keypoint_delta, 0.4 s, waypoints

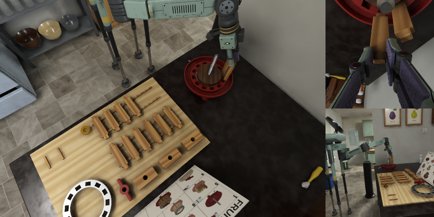R 289 581 480, 38 91 -16, 37 1 93, 19. Base. Camera 1551, 0 91 41, 100 0 0

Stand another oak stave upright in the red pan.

R500520506507500517492500482 B500500500
